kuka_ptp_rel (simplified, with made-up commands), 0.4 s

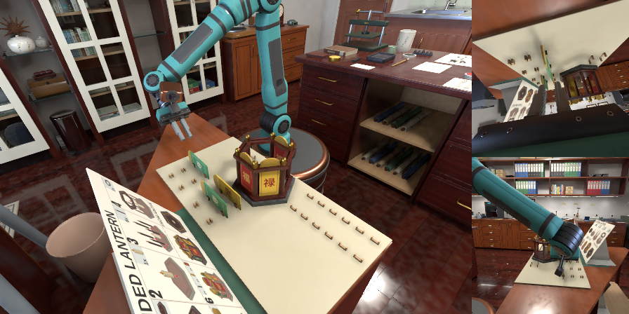R joints 17 4 118 53 74 -118, 648 -6 122, 16 75 -64, -98 21 0, 18. Base. Camera 1069 626 546, -59 -55 -58, -65 76 -5

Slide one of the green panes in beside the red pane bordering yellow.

PTP_REL {A1 0.02, A2 1.48, A3 1.27, A4 0.66, A5 -1.64, A6 -2.29}
